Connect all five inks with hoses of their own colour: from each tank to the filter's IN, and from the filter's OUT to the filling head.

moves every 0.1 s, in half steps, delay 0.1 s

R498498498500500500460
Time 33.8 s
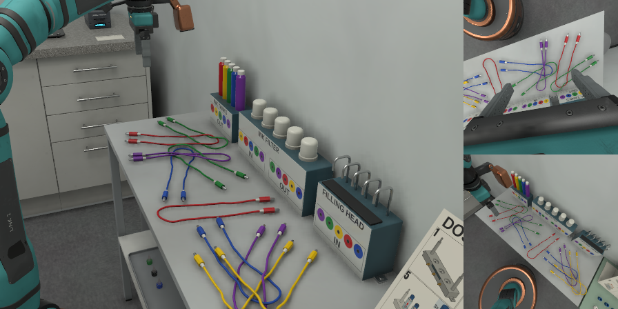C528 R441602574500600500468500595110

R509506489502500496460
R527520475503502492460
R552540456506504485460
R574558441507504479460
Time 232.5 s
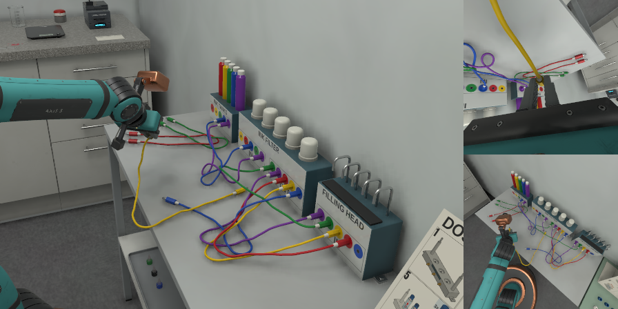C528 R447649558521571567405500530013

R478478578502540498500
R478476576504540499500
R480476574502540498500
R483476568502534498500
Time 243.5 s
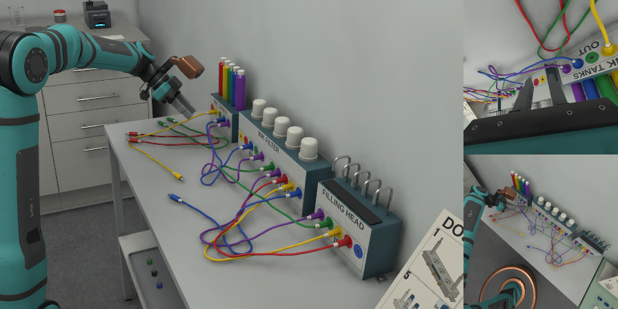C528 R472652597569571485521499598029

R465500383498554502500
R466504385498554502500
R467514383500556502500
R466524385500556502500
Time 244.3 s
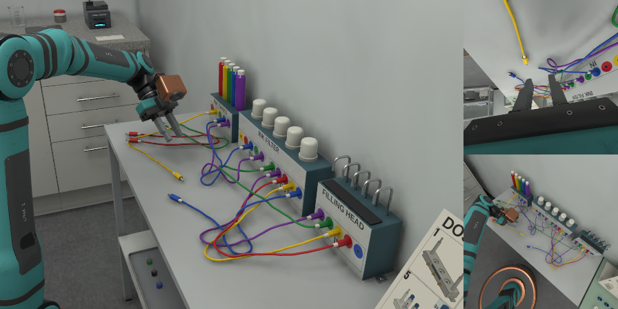C528 R462657563550572452570500572029

R489520462
hold
hold
hold
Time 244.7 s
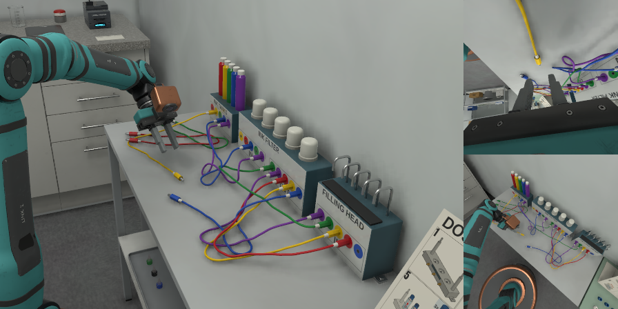C528 R460661556544572446578500563029

hold
R505510491
R512526481498502500500
R522548467
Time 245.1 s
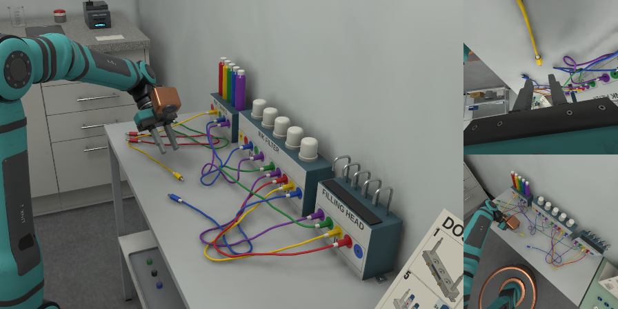C528 R460662555544572446578500563029

R529564459496502498500
R527564463
R518556472
R508544485
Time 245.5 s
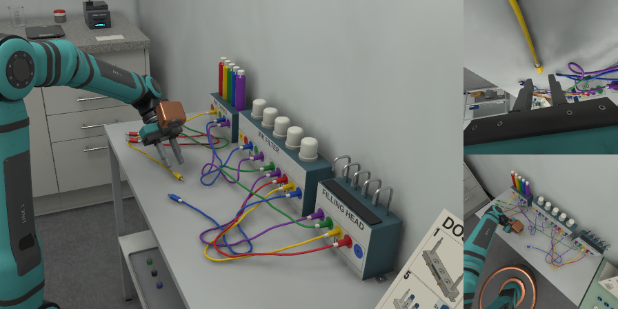C528 R464671550544570444579500562029

R503532490
R503524494
R501516496
hold
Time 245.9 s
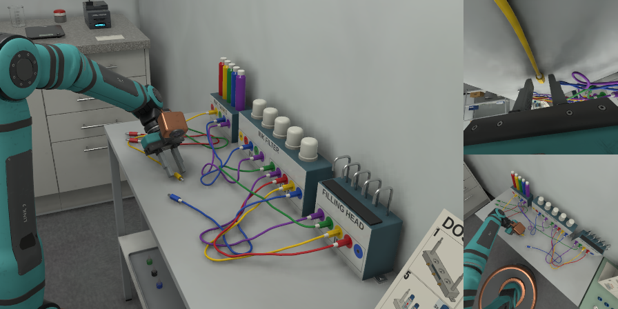C528 R465677549544570444579500562029

hold
hold
R500498498500500500471
hold
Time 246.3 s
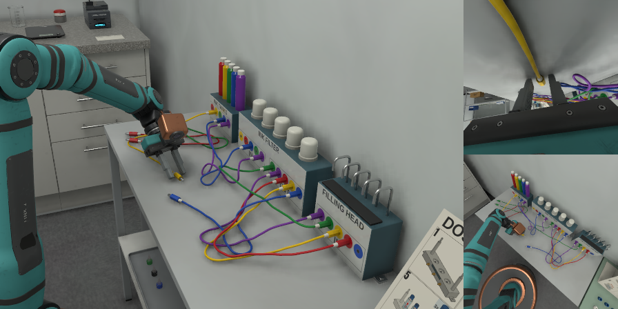C528 R465678549544570444579500562029

hold
hold
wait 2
R505454507500488500500
R514412518500476500500
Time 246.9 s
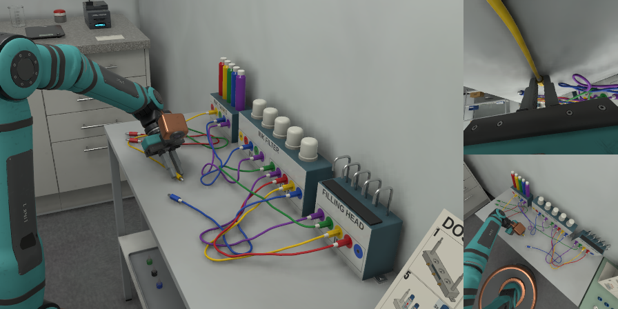C528 R465678549544570444579500562013

R522380529500464500500
R528378536502456500500
R533388541500450500500
R535398543500448498500
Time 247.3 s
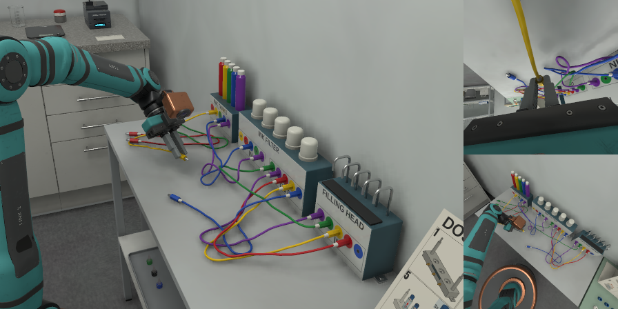C528 R469662553553571453566501575013

R535412543500446498500
R533428543502446498500
R533450543502446500500
R533470543502446500500
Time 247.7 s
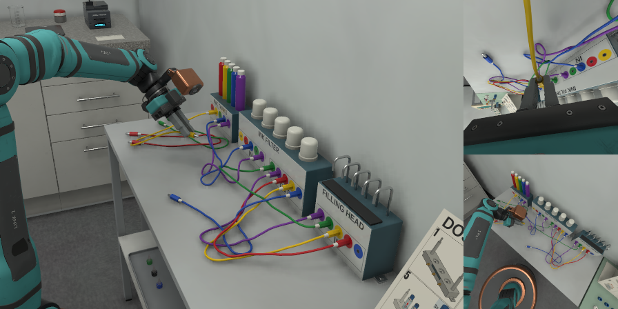C528 R474649560564571469543501590013

R535486543502446500500
R535498543502446500500
R535508543502446498500
R533514543502446498500
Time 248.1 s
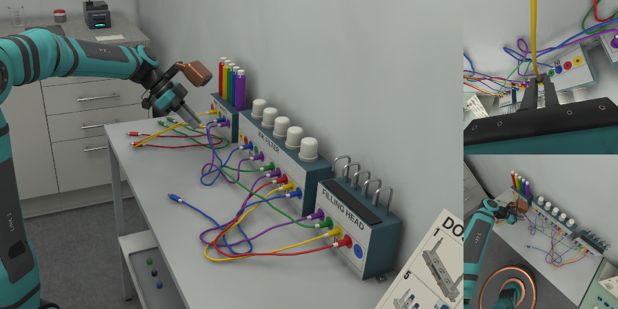C528 R480647567569571488515501599013

R533522543502446500500
R533528543502446500500
R537534545502446500500
R542538546502448500500
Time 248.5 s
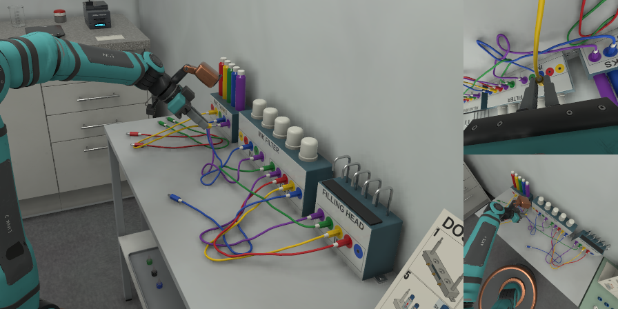C528 R485650574570571509487501599013

R554542547502454500500
R563544544502464500500
R562542538
R555534527502488500500
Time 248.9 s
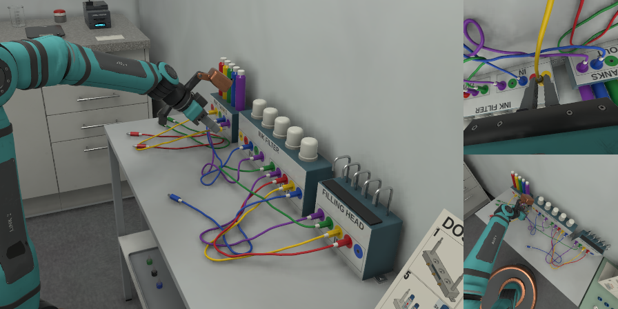C528 R493657582566571525464500593013

R534520517
hold
hold
hold
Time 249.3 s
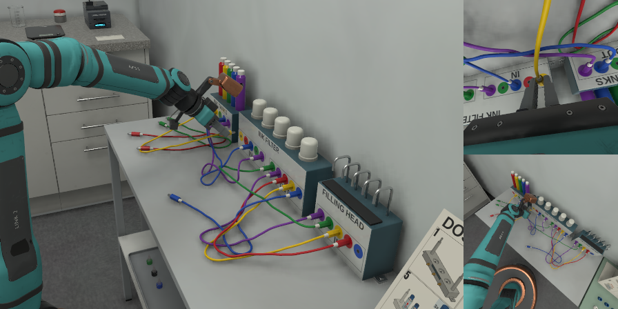C528 R499660585565571528461500592013

R500498498
hold
R500500498
R506512501504498501500
R512524504508498503500
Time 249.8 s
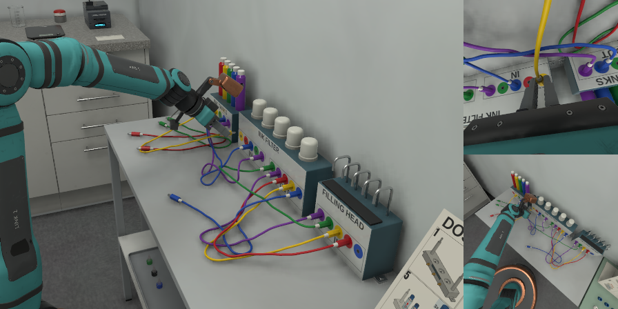C528 R499660585565571528461500592013

R517526506512500504500
R521520507513500506500
R521510507513500506500
R521502507511500506500
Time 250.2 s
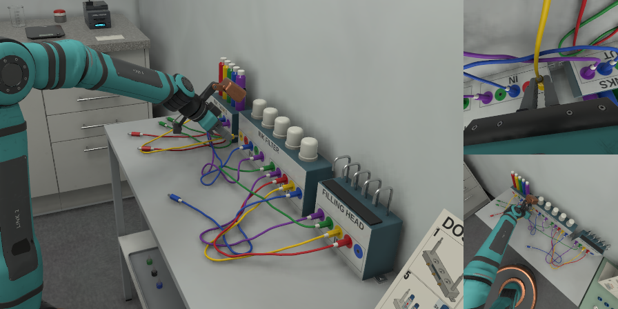C528 R502664586563571531461495592013

R523498507510500503500
R525496509
R525498509502500498500
R525498509499500494500
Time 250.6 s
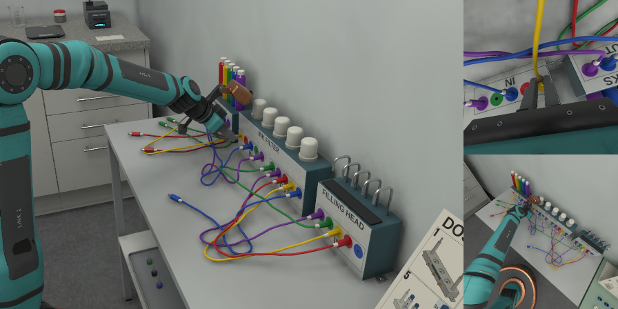C528 R505665587561571535461489591013

R523500509495500491500
R523500509493500489500
R523500509491500489500
R519500507489500491500
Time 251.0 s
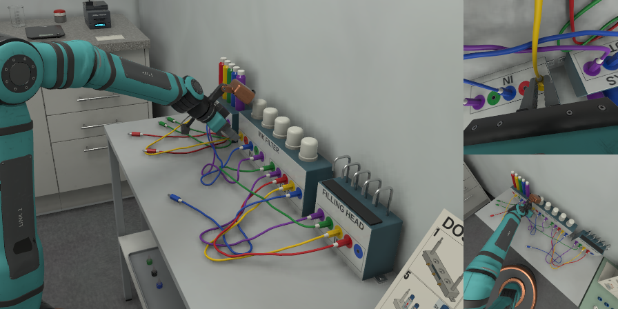C528 R507665588563570533461492592013

R519500507491500491500
R519500507491500491500
hold
hold
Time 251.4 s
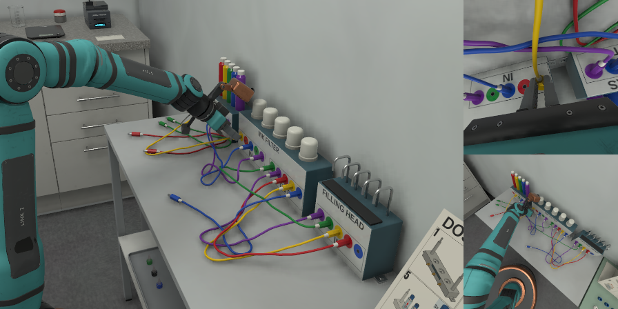C528 R507665588565571529461498592013

hold
hold
R508500501500500498500
R498498498500500500500
R496498498
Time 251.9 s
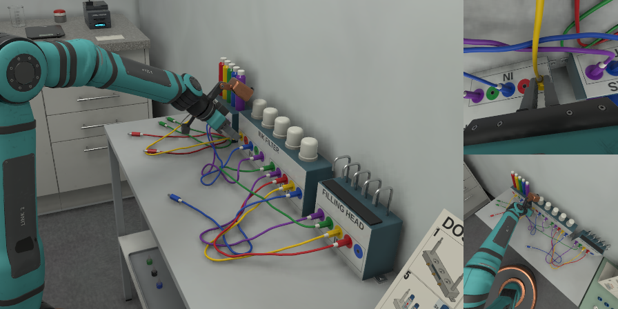C528 R507665588565571528460500592013

hold
hold
hold
R499498496500500500513
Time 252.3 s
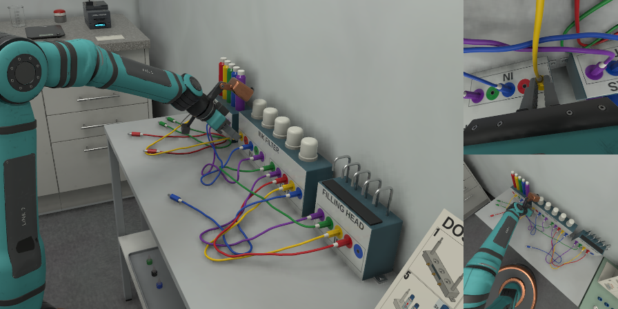C528 R507665588565571528460500592013

hold
hold
hold
R496492498
R488470496500498500500
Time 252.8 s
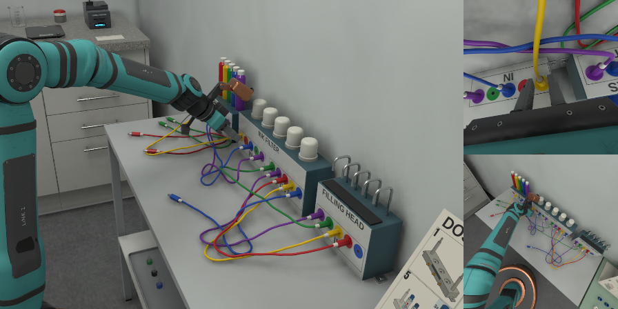C528 R507665588565571528460500592026

R476448497500494500500
R461432507498482500500
R449432522498468500506
R445448537496458498500
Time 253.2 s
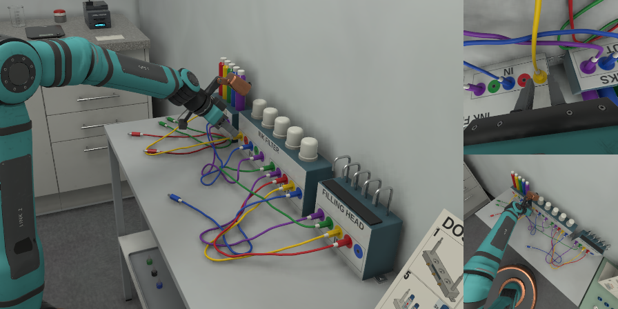C528 R504659588564571530458500591026

R446464545498450498500
R449480550498448498500
R451488552498448498500
R453490552499448496500
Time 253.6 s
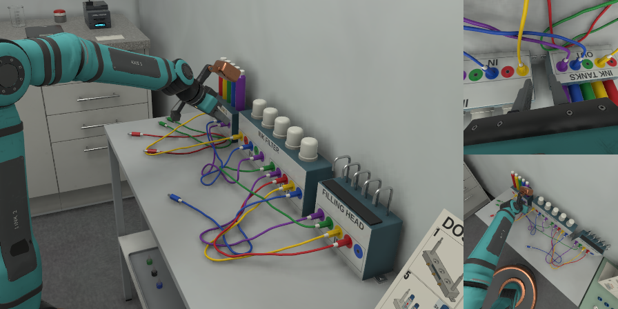C528 R496653595556571543437503578032

R451494552501446496500
R451494552501446496500
R451496552500446498500
R451496552500446498500
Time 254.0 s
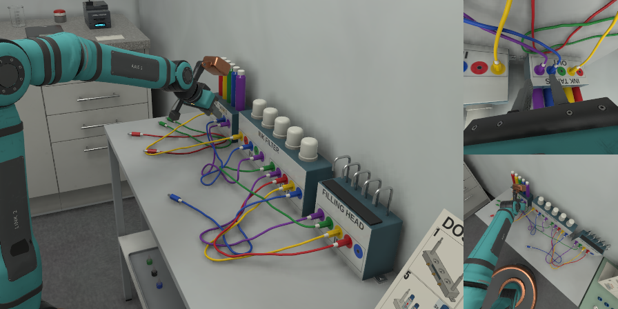C528 R489653603543571556418505557032

R451496552500446498500
R451496552501446496500
R451496552501448496500
R451498554501448496500
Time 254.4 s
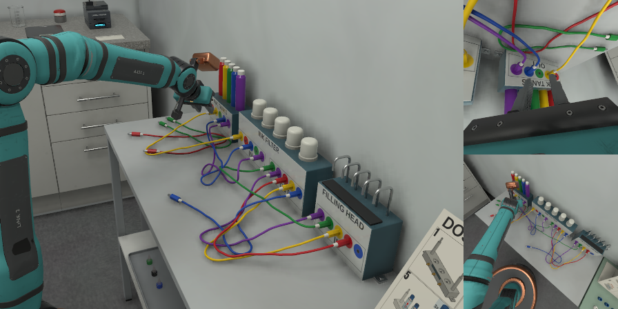C528 R481652611527571565406507532032

R451496554502446496500
R451498552502446498500
R451498552502446498500
R451496552502446498500
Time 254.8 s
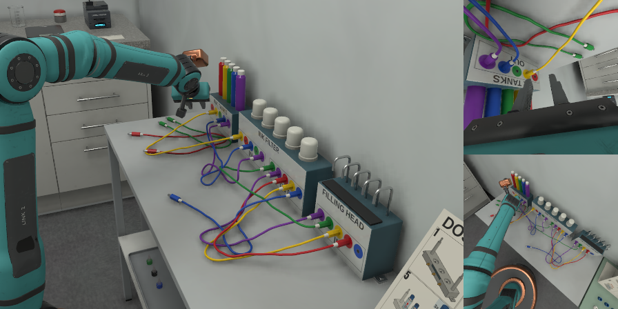C528 R474653620510570571401509505032

R451500552502446496500
R451506552502446496500
R451514552502446496500
R451522552502446498500
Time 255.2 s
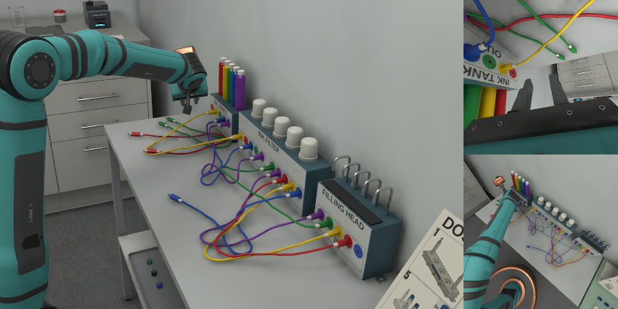C528 R467653628491570571403511477032

R451528552502448498500
R454528546502452498500
R458526541502458498500
R468522530502466498500
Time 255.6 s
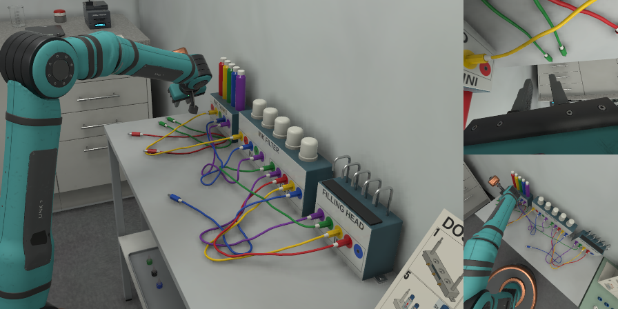C528 R459657636473569567413513452032

R477516523502474500500
R484508514502484500500
hold
R496498501
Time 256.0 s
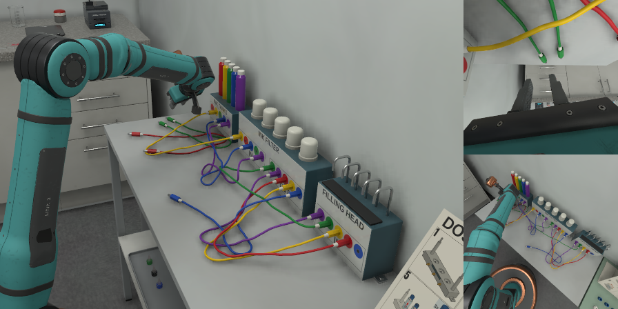C528 R455661641463569562422514438032

hold
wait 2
R491510505500498500500
R484524514
R474548527
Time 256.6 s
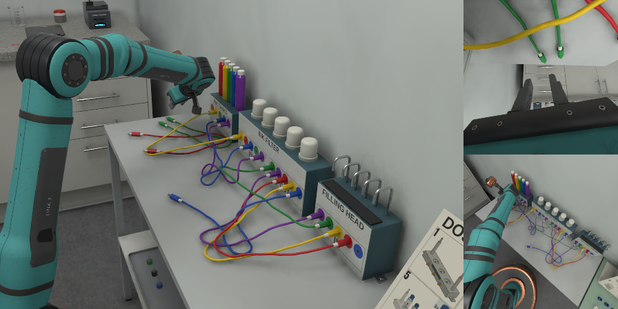C528 R455661642462569562423514437032

R469564534
R472564531
R479556521
R486542512
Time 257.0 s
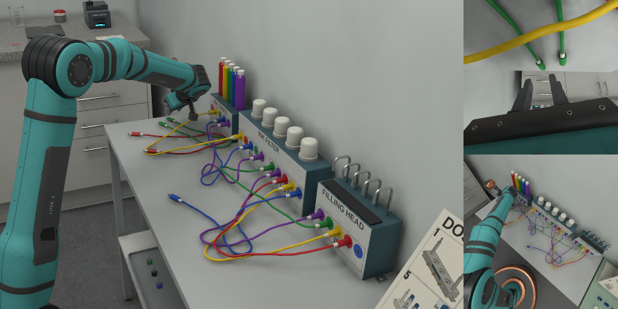C528 R451670646461569561424514437032

R491532505
R496520501
R498514500502498500500
hold
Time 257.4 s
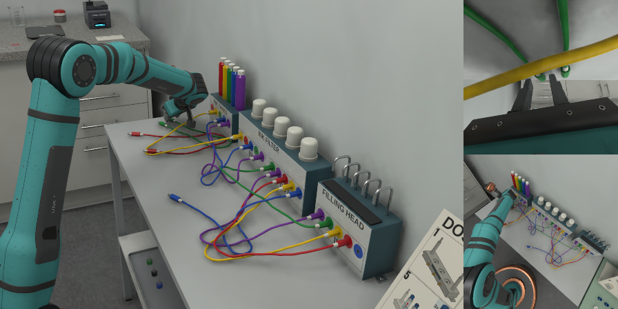C528 R449676648461569561424514437032

hold
R498498498500500500500
hold
R498496498500500500468
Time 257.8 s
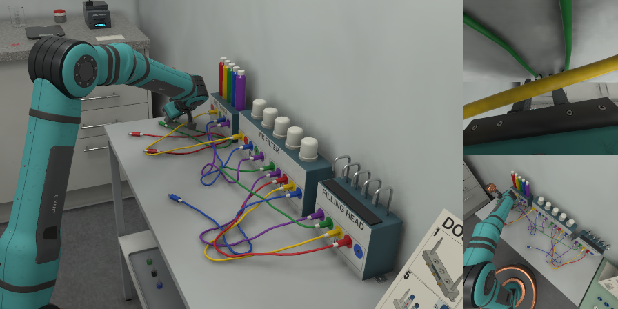C528 R449677648461568561424514436032

hold
hold
R498498498
hold
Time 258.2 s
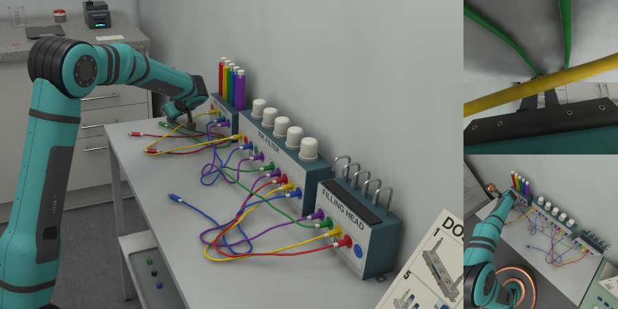C528 R449677648461568561424514436012

hold
hold
R503470494500508500500
R507444491500516500500
